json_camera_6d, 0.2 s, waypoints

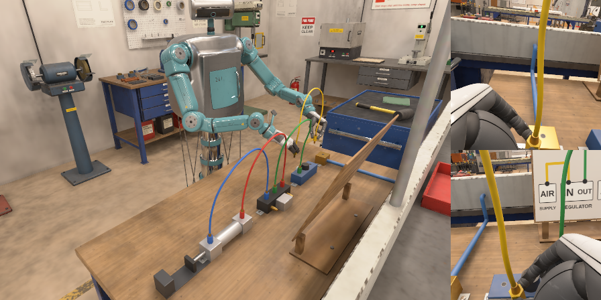R 308 2 1225, 59 48 65, 49 42 -76, 2, tips 14 35 124, 18 60 125, 6 45 63. L 446 -68 1359, -31 91 -27, -91 -21 35, 3, tips 14 -35 124, 16 -60 125, 6 -45 63. Base. Camera 653, -2 -90 -44
{"right": {"position": [0.308, 0.002, 1.225], "rotation": [0.639, -0.769, -0.013, 0.491, 0.421, -0.763], "gripper": 0.002, "thumb": [0.014, 0.035, 0.124], "index": [0.018, 0.060, 0.125], "middle": [0.006, 0.045, 0.063]}, "left": {"position": [0.446, -0.068, 1.359], "rotation": [-0.268, -0.352, -0.897, -0.912, -0.208, 0.354], "gripper": 0.003, "thumb": [0.014, -0.035, 0.124], "index": [0.016, -0.060, 0.125], "middle": [0.006, -0.045, 0.063]}, "base": [0.000, 0.000, 0.000]}

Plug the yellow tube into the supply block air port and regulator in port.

{"right": {"position": [0.359, 0.004, 1.216], "rotation": [0.666, -0.744, -0.052, 0.429, 0.439, -0.790], "gripper": 0.000, "thumb": [0.017, 0.057, 0.115], "index": [0.020, 0.039, 0.117], "middle": [0.006, 0.045, 0.063]}, "left": {"position": [0.463, -0.048, 1.317], "rotation": [-0.216, -0.349, -0.912, -0.938, -0.186, 0.293], "gripper": 0.000, "thumb": [0.017, -0.059, 0.115], "index": [0.020, -0.038, 0.116], "middle": [0.006, -0.045, 0.063]}, "base": [0.000, 0.000, 0.000]}
